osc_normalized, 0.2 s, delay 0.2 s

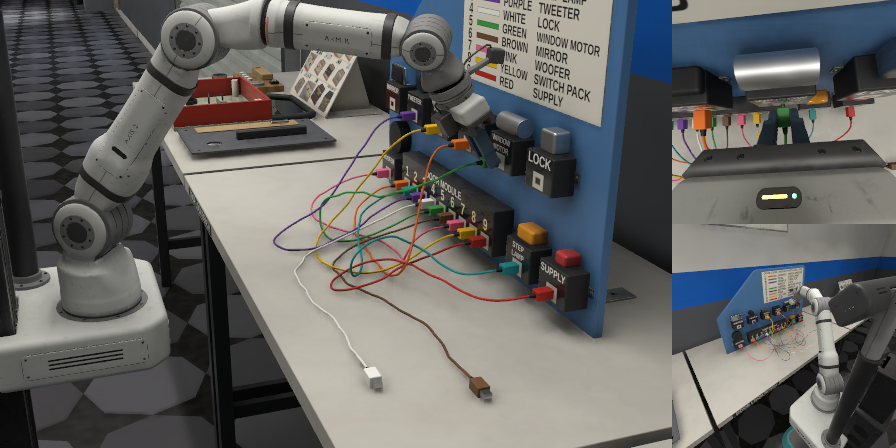R 684 -306 225, 51 0 -86, 0 -100 0, 17. Base. Camera 36 -1516 604, 29 90 -34, 95 -31 -1

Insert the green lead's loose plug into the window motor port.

[0.012, -0.003, 0.000, 0.000, 0.000, 0.000, 1.00, 0.000, 0.000, 0.000]
